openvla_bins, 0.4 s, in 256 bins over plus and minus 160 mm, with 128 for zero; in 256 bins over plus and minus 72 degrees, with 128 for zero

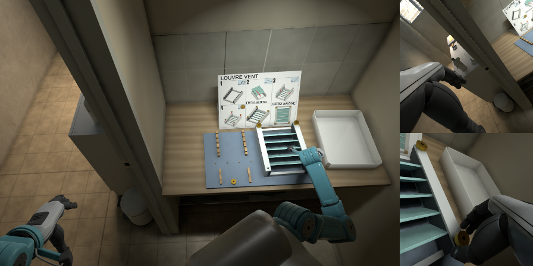R 511 141 1247, 4 57 82, 81 -50 31, 34, tips 14 22 125, 21 71 125, 4 71 125. L -308 227 635, 4 57 82, 18 80 -57, 96, tips 15 12 123, 21 -106 124, 4 -106 125. Base. Camera 1216, -4 -57 -82

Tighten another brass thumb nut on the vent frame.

128 129 128 124 82 63 84 129 129 128 128 128 128 128 127 128 128 128 128 128 128 128 255 128 128 128 128 128 128 128 128 128 128 128 128
